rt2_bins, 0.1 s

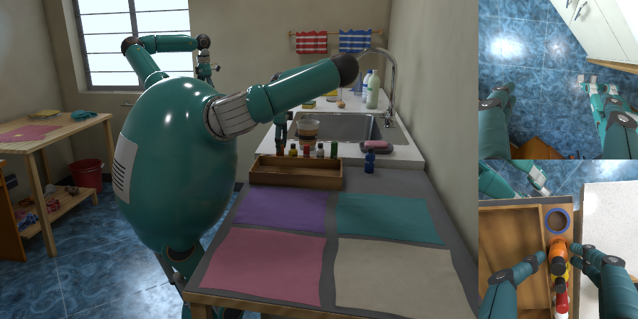R 361 -34 80, -1 0 -100, 73 69 0, 37, tips 0 -28 146, 12 25 147, -12 26 146. L 319 454 206, 0 0 -100, 0 -100 0, 126, tips 0 75 145, 12 -74 147, -12 -74 147. Base. Camera -469 -1082 524, 49 80 -35, 84 -54 -4

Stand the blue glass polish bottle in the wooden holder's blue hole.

0 128 128 128 128 128 128 173 128 128 128 128 128 128 128 128 128 128 128 128 128 128 128 0 128 128 128 128 128 128 128 128 128 128 128 128
